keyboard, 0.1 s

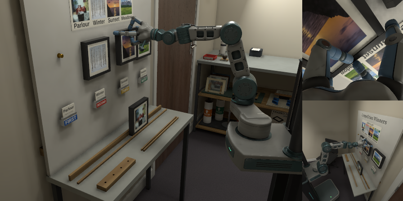R -129 228 1526, -88 -4 47, 4 -100 -2, 5, tips 0 -11 128, 106 0 151, 0 13 129, -106 0 151. Camera 809, 0 38 92, 100 -1 0

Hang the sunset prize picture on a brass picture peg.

> x5
